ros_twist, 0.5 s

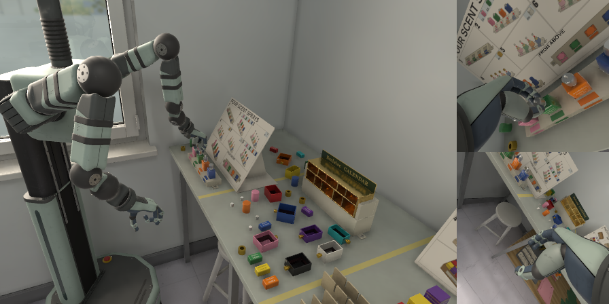R 384 -240 100, 0 0 -100, 74 68 -1, 48, tips 13 9 105, 20 69 105, 6 70 105, -8 33 55. L 424 289 84, 0 0 -100, -73 -68 0, 11, tips 13 -27 104, 19 -52 105, 4 -49 104, -9 -36 47. Base. Camera 710 -904 708, -11 88 -46, 99 14 2

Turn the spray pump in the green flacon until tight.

right_twist: {linear: {x: 0.000, y: 0.001, z: 0.000}, angular: {x: 0.00, y: 0.00, z: 0.00}}
right_gripper: {position: 0.048}
right_thumb: {thumb_x: 0.000, thumb_y: 0.000, thumb_z: 0.000}
right_index: {index_x: 0.000, index_y: 0.000, index_z: 0.000}
right_middle: {middle_x: 0.000, middle_y: 0.000, middle_z: 0.000}
right_ring: {ring_x: 0.000, ring_y: 0.000, ring_z: 0.000}
left_twist: {linear: {x: 0.000, y: 0.002, z: -0.003}, angular: {x: 0.00, y: 0.00, z: -1.25}}
left_gripper: {position: 0.000}
left_thumb: {thumb_x: -0.002, thumb_y: -0.002, thumb_z: -0.002}
left_index: {index_x: 0.000, index_y: 0.000, index_z: 0.000}
left_middle: {middle_x: 0.000, middle_y: 0.000, middle_z: 0.000}
left_ring: {ring_x: 0.000, ring_y: -0.002, ring_z: 0.000}
cmd_vel: {linear: {x: 0.000, y: 0.000}, angular: {z: 0.000}}
